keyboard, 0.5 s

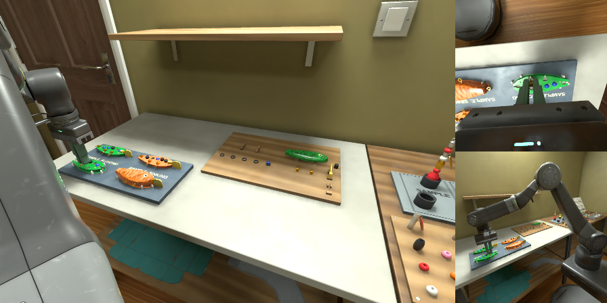R -450 358 557, 0 100 0, -92 0 39, 7. Base. Camera 421, -2 53 85, 100 3 0

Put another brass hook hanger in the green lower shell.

> d1 f1 x7
